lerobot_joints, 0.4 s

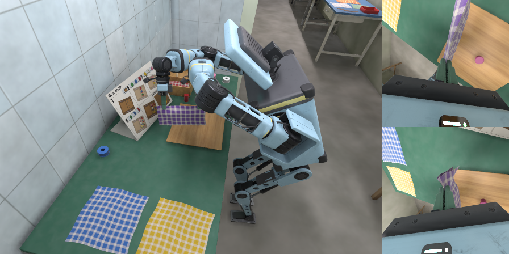R joints 130 11 -87 62 113 -83 44, 593 18 222, -6 38 -92, 13 -91 -38, 2. L joints 146 -1 -100 88 118 -104 94, 415 -8 221, -5 37 -93, 15 -91 -38, 2. Torso joints 373. Base. Camera 396 886 912, 5 -73 -68, -100 -9 3
{"right_j1.pos": 129.7, "right_j2.pos": 10.6, "right_j3.pos": -87.2, "right_j4.pos": 62.3, "right_j5.pos": 113.3, "right_j6.pos": -83.1, "right_j7.pos": 44.3, "right_grip.pos": 2, "left_j1.pos": 145.9, "left_j2.pos": -1.2, "left_j3.pos": -100.2, "left_j4.pos": 87.8, "left_j5.pos": 118.1, "left_j6.pos": -103.5, "left_j7.pos": 93.7, "left_grip.pos": 2, "t1.pos": 372.7, "forward.pos": 0.0, "left.pos": 0.0, "turn_left.pos": 0.0}

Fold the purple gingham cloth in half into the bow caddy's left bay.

{"right_j1.pos": 129.7, "right_j2.pos": 10.7, "right_j3.pos": -87.2, "right_j4.pos": 62.3, "right_j5.pos": 113.3, "right_j6.pos": -83.1, "right_j7.pos": 44.3, "right_grip.pos": 0, "left_j1.pos": 145.9, "left_j2.pos": -1.3, "left_j3.pos": -100.2, "left_j4.pos": 87.6, "left_j5.pos": 118.1, "left_j6.pos": -103.6, "left_j7.pos": 93.6, "left_grip.pos": 0, "t1.pos": 372.7, "forward.pos": -2.0, "left.pos": -49.9, "turn_left.pos": -2.9}
